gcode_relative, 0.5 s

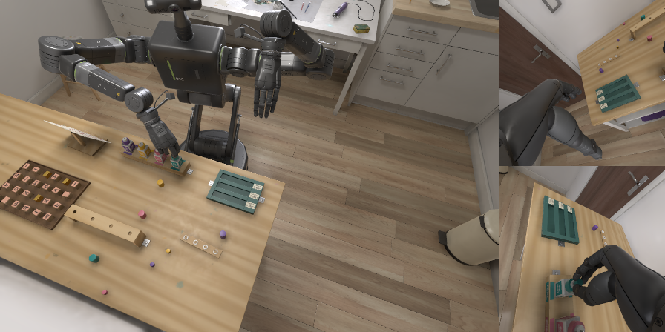R 457 42 121, 0 1 -100, 64 77 1, 4, tips 15 35 124, 23 54 125, 6 56 125, -10 43 56, -22 42 51. L 349 352 336, 0 0 -100, -100 0 0, 96, tips 15 12 123, 21 -106 124, 4 -106 125, -13 -107 122, -28 -104 102. Base. Camera 973 409 901, -54 -7 -84, -17 98 2

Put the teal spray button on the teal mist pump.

T1 G91 G1 X0.0 Y0.0 Z0.0 A0.0 B0.0 C0.0 S7.9
T1 M100 (thumb) -1.9 -14.7 4.0
T1 M100 (index) 1.8 8.2 2.6
T1 M100 (middle) 0.5 6.2 2.1
